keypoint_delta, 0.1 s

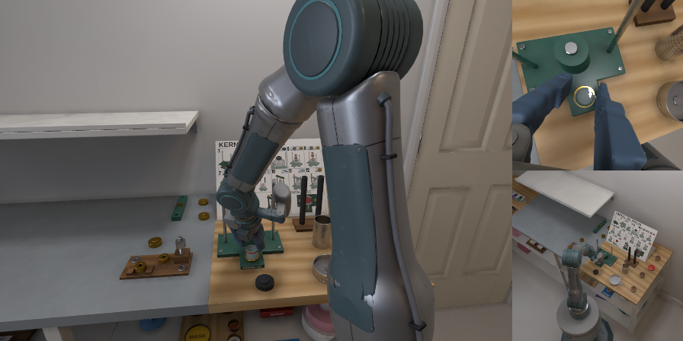R 5 459 636, 19 89 42, 91 0 -42, 42. Base. Camera 515, 0 35 94, 100 1 0

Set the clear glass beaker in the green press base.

R500502499500499501500499501 B500500500
